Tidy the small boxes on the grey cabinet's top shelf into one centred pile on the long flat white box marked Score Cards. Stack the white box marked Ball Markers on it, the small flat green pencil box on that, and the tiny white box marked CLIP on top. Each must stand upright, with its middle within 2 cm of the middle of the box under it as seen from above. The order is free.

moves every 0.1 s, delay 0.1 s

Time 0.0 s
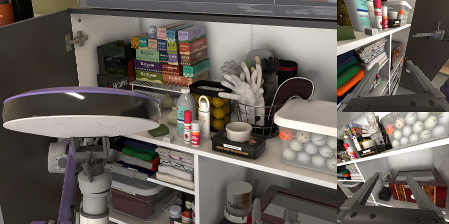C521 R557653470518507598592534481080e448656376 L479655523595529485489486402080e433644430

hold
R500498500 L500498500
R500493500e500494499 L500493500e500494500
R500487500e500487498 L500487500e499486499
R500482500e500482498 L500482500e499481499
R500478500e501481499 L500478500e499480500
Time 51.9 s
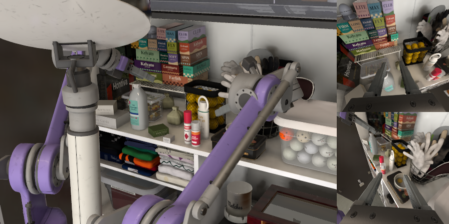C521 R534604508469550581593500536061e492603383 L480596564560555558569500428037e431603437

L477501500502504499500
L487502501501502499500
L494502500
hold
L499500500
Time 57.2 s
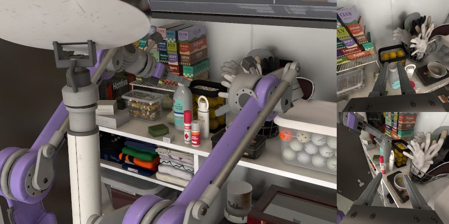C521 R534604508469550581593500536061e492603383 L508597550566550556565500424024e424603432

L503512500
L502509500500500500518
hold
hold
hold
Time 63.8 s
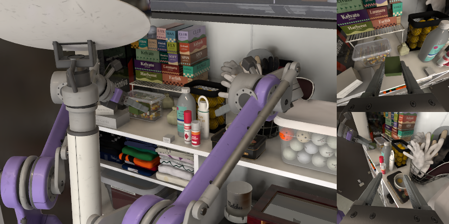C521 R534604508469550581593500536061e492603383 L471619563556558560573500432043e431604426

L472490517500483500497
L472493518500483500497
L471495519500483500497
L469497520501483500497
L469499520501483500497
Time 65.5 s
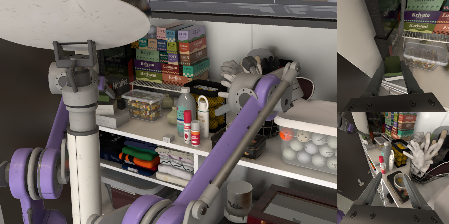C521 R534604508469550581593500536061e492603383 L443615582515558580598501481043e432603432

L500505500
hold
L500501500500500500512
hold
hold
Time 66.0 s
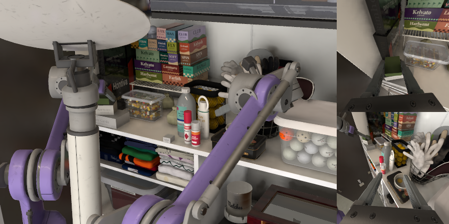C521 R534604508469550581593500536061e492603383 L443617582516558580598500481043e432603432

hold
hold
hold
L499498495
L498496489
L497492479
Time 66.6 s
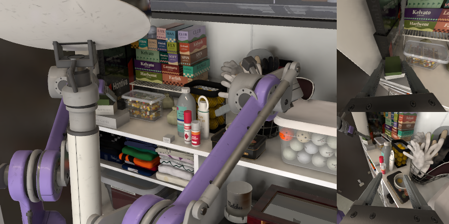C521 R534604508469550581593500536061e492603383 L442617581516558580598500481055e432603431

L497489471
L504492468500502500500
L514498469500505500497
L526504469500509500500
L536509469500512500497
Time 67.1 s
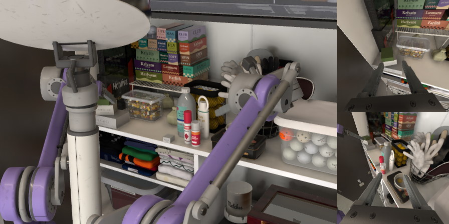C521 R534604508469550581593500536061e492603383 L446614565520557579597500476052e432606419

L541512468500513500497
L541513467499513500497
L541512466499514500497
L541512467500514500497
L541513469500512500497
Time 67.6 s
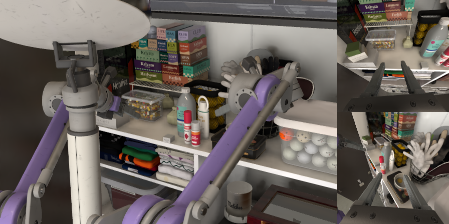C521 R534604508469550581593500536061e492603383 L467620546538558572588500453043e424610405

L540514472500511499500
L537514478500509499500
L532514485499506500500
L522511491499504500500
L513506496
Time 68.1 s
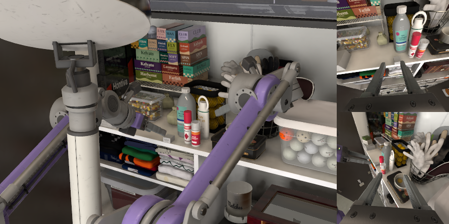C521 R534603508469550581593500536061e492603383 L487628533550558565579500439043e409613404

L506503498
L503502499
hold
hold
hold
L503502503500500500497
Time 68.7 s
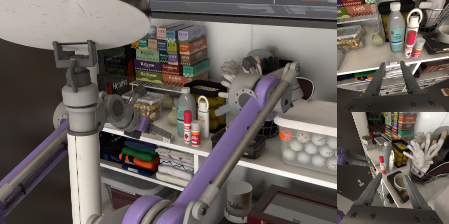C521 R534604508469550581593500536061e492603383 L489629533550558564579500438043e407613405

L506505506
L509510511
L511512514501500500497
L509511512
L506507508500500500496
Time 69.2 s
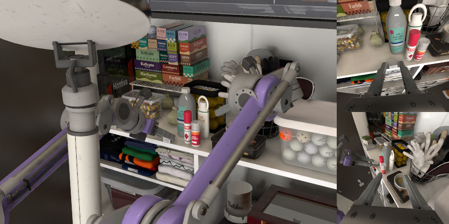C521 R534603508469550581593500536061e492603383 L493632536550558564579500438037e408611409

L503503503
L501501501
hold
L500500500500500500497
L500500500500500500497
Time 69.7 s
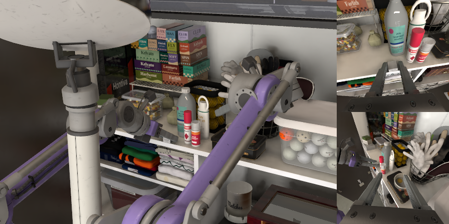C521 R534604508469550581593500536061e492603383 L495635539550557565579500438033e409610411

L500500500500500500497
hold
L500500500500500500497
hold
L500500500500500500497
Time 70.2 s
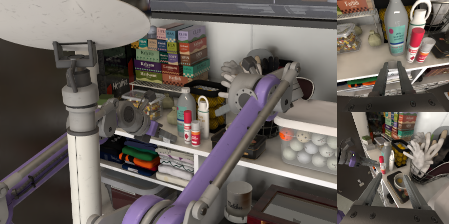C521 R534604508469550581593500536061e492603383 L495635539550557565579500438025e409610411

hold
L500500500500500500497
L500500500500500500497
L500500500500500500497
L500500500500500500497
L500500500500500500497
L499499500500500500497
L499495500500500500497
L498489500500500500497
L495482503500499500497
L489477507500498500497
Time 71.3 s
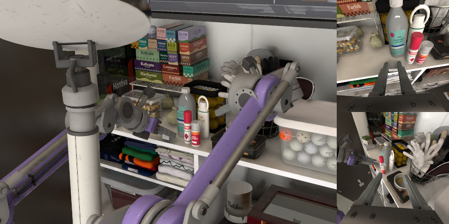C521 R534604508469550581593500536061e492603383 L494632539550557565579500439024e409610411

L480477515500496500497
L471479522500494500497
L465479527500493500497
L463479529500493500497
L462480530500493500497
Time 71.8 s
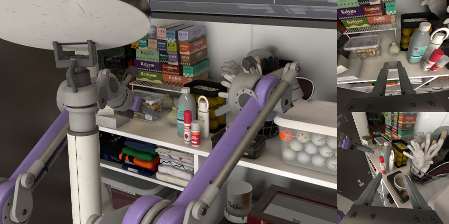C521 R534604508469550581593500536061e492603383 L482620549545558568584500445024e419608413

L462481530500492500497
L461484531501490500497
L460488532501489500497
L460492533500488500497
L461496533500488501497
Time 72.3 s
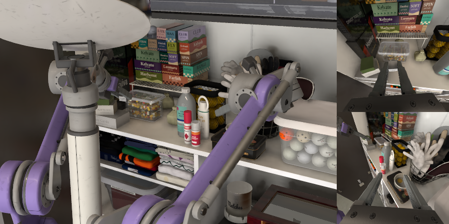C521 R534604508469550581593500536061e492603383 L459610568532557575592499462024e429605422

L465499529501489501497
L471501524501490500497
L480501516500492500497
L489500508500496500497
L495499504500498500497
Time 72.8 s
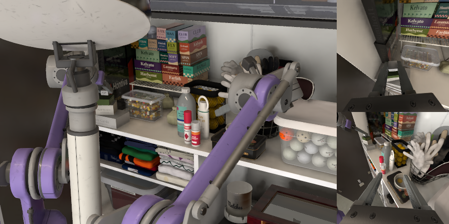C521 R534604508469550581593500536061e492603383 L443610581518558580598500478024e432603433

L498500502
L500500501500499501497
L500500500500500500497
L500500499500500500497
L500500499500500500497
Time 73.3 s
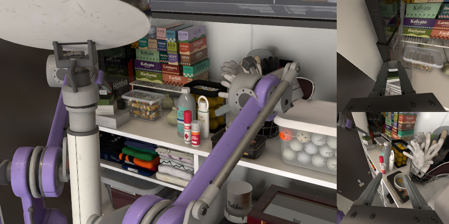C521 R534604508469550581593500536061e492603383 L443610582517558580598500480024e432603434

L500500500500500500497
L500500500500500500497
L500501500500500500497
L500503500500500500497
L500505500501500500497
L500506500501500500497
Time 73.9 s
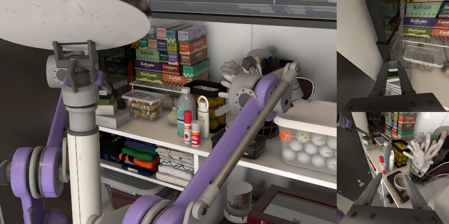C521 R534604508469550581593500536061e492603383 L442611582516558580598500480024e432603434

L500504500500500500497
L500502500500500500497
L500501500500500500514
hold
hold
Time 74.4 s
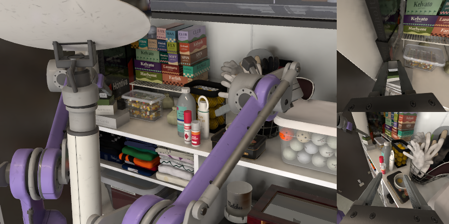C521 R534604508469550581593500536061e492603383 L442612582516557581598500480024e432603433

hold
hold
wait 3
L499498496500500500503
L498495489500500500513
L497491478
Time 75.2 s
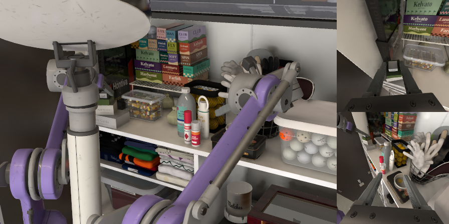C521 R534604508469550581593500536061e492603383 L442612581516557581598500480038e432603432

L495489469500500500521
L495492464500499499500
L497496465501499499514
L498499475501499500500
L499500486
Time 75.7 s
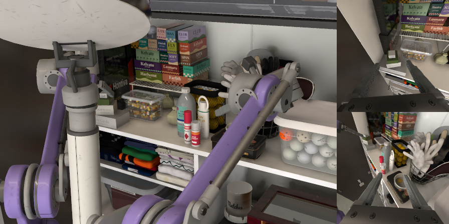C521 R534604508469550581593500536061e492603383 L440608565516556581598500481079e433606418

L500500494
L500500498
L500500499
hold
hold
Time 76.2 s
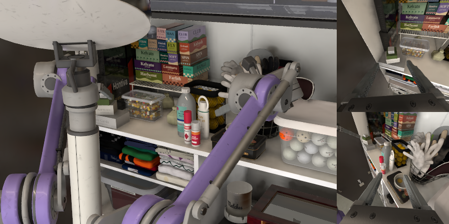C521 R534604508469550581593500536061e492603383 L439608561516556581598500481079e433607415

hold
hold
hold
hold
hold
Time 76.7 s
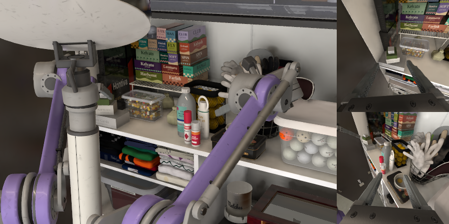C521 R534604508469550581593500536061e492603383 L439608561516556581598500481079e433607415

hold
hold
hold
hold
hold
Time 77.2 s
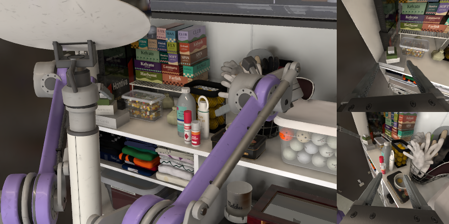C521 R534604508469550581593500536061e492603383 L439608561516556581598500481079e433607415

done
